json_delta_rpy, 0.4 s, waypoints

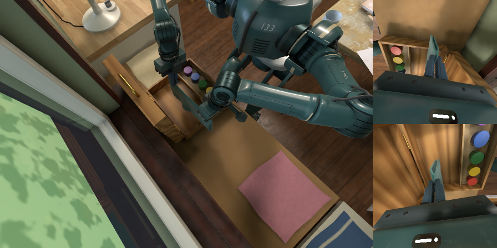R 460 -68 206, 16 13 -98, -99 -2 -16, 5. L 459 139 207, 16 -13 -98, 99 -1 16, 5. Base. Camera 635 324 829, -14 -33 -93, -77 63 -10

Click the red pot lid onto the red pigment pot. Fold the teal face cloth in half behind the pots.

{"right": {"position": {"x": 47.6, "y": -89.5, "z": -19.0}, "rotation": {"roll": 0.1, "pitch": -7.9, "yaw": 0.2}}, "left": {"position": {"x": 46.7, "y": -89.1, "z": -18.3}, "rotation": {"roll": -0.1, "pitch": -8.1, "yaw": 0.1}}, "base": {"forward": -0.1, "left": -0.1, "turn_left": 0.0}}
